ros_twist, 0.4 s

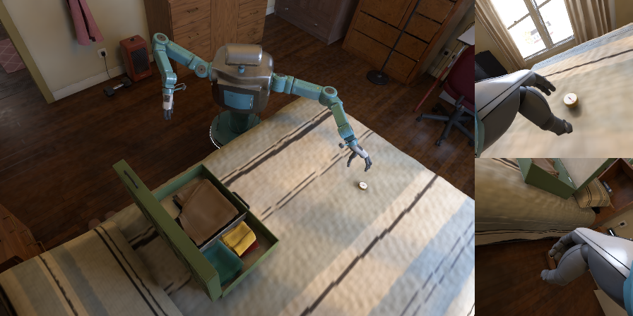R 472 -375 103, -7 0 -100, 100 0 -7, 36, tips 15 21 124, 21 72 125, 4 72 125. L 604 755 101, 35 12 -93, -23 -95 -21, 78, tips 15 0 124, 21 -93 125, 4 -94 125. Base. Camera 1717 172 1409, -61 -5 -79, -18 98 7

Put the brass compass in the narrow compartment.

right_twist: {linear: {x: 0.001, y: 0.000, z: -0.014}, angular: {x: 0.00, y: 0.00, z: 0.00}}
right_gripper: {position: 0.037}
right_thumb: {thumb_x: 0.000, thumb_y: 0.000, thumb_z: 0.000}
right_index: {index_x: 0.000, index_y: 0.000, index_z: 0.000}
right_middle: {middle_x: 0.000, middle_y: 0.000, middle_z: 0.000}
left_twist: {linear: {x: 0.002, y: 0.001, z: -0.014}, angular: {x: 0.01, y: 0.01, z: 0.00}}
left_gripper: {position: 0.078}
left_thumb: {thumb_x: 0.000, thumb_y: 0.000, thumb_z: 0.000}
left_index: {index_x: 0.000, index_y: 0.000, index_z: 0.000}
left_middle: {middle_x: 0.000, middle_y: 0.000, middle_z: 0.000}
cmd_vel: {linear: {x: 0.000, y: 0.000}, angular: {z: 0.000}}
